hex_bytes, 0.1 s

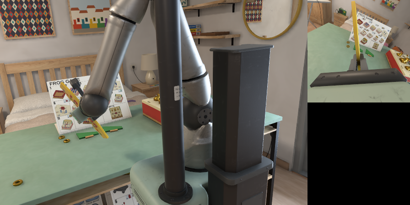R -271 270 830, -41 36 84, 72 -43 54, 8. Base. Camera 502, -2 29 96, 100 7 0

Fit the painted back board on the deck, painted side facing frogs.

81488A8A1829776979FEC800800800
